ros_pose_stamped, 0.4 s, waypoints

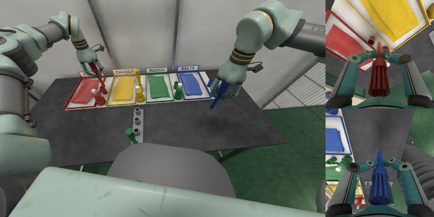R 459 -179 1059, 0 0 -100, -97 26 0, 12, tips 0 -15 146, 13 7 146, -10 6 146. L 595 472 1002, 0 -1 -100, 0 -100 1, 12, tips 0 13 146, 13 -8 146, -13 -7 146. Base. Head 8 52. Camera 102 12 1385, 61 9 -79, 14 -99 0
right_pose: {position: {x: 0.4589, y: -0.1790, z: 1.0591}, orientation: {x: -0.610, y: 0.792, z: 0.001, w: 0.000}}
right_gripper: {position: 0.0121}
right_thumb: {thumb_x: 0.0000, thumb_y: -0.0148, thumb_z: 0.1457}
right_index: {index_x: 0.0135, index_y: 0.0074, index_z: 0.1460}
right_middle: {middle_x: -0.0105, middle_y: 0.0058, middle_z: 0.1462}
left_pose: {position: {x: 0.5953, y: 0.4724, z: 1.0015}, orientation: {x: 1.000, y: 0.001, z: -0.001, w: 0.004}}
left_gripper: {position: 0.0123}
left_thumb: {thumb_x: 0.0000, thumb_y: 0.0130, thumb_z: 0.1458}
left_index: {index_x: 0.0126, index_y: -0.0077, index_z: 0.1456}
left_middle: {middle_x: -0.0128, middle_y: -0.0074, middle_z: 0.1457}
base: {forward: 0.0000, left: 0.0000, turn_left: 0.000}
head: {pan: 0.141, tilt: 0.908}

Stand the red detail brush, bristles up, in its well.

right_pose: {position: {x: 0.4588, y: -0.1790, z: 1.0593}, orientation: {x: -0.610, y: 0.792, z: 0.001, w: 0.001}}
right_gripper: {position: 0.0006}
right_thumb: {thumb_x: 0.0010, thumb_y: -0.0021, thumb_z: 0.1390}
right_index: {index_x: -0.0017, index_y: -0.0020, index_z: 0.1368}
right_middle: {middle_x: 0.0027, middle_y: -0.0023, middle_z: 0.1382}
left_pose: {position: {x: 0.6094, y: 0.5076, z: 0.9908}, orientation: {x: 1.000, y: 0.001, z: -0.001, w: 0.000}}
left_gripper: {position: 0.0001}
left_thumb: {thumb_x: 0.0000, thumb_y: 0.0011, thumb_z: 0.1396}
left_index: {index_x: -0.0022, index_y: 0.0007, index_z: 0.1366}
left_middle: {middle_x: 0.0025, middle_y: 0.0009, middle_z: 0.1364}
base: {forward: 0.0000, left: -0.0001, turn_left: 0.000}
